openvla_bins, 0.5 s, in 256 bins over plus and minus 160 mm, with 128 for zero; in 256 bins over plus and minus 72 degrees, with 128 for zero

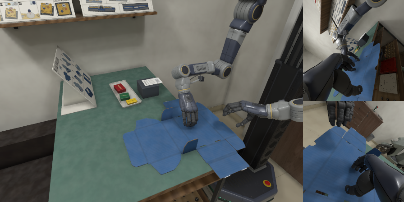R 188 90 841, 2 81 58, 27 56 -79, 54, tips 15 12 125, 21 81 125, 4 81 125, -12 82 122, -28 84 109. L 366 79 768, -52 63 57, 68 71 -17, 61, tips 15 -9 124, 21 -84 125, 4 -85 126, -12 -85 122, -27 -87 109. Base. Camera 1387, -2 -82 -57

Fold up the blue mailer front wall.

130 143 139 127 127 127 144 128 128 128 128 128 128 128 128 128 128 128 128 128 128 128 143 150 168 134 116 148 161 128 128 128 128 128 128 128 128 128 128 128 128 128 128 128 128 128 128
